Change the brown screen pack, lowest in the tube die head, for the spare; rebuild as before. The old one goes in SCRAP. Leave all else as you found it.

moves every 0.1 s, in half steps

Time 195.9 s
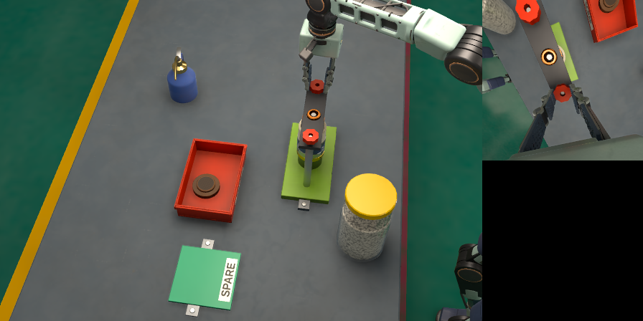C554 R537794526500600500406500535034e605722471

R500500500502608499500
R500500500502604499500
R502500499500606497500
R502500499500608497500
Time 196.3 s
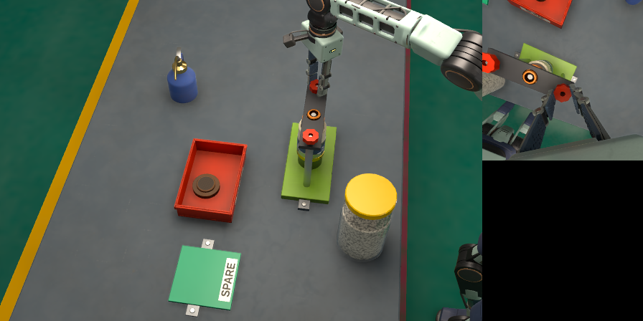C554 R537794526499600500461500592034e603723468

R502500499500606497500e484514485
R502500499500608497500
R502500499500604497500
R502500499500606497500
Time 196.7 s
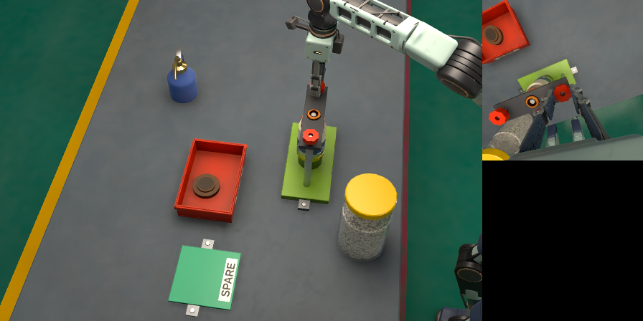C554 R537795526499600501537500593034e601725465

R502500499498608497500
R502500499498608497500e483522493
R502500499499608498500
R502500499499610498500
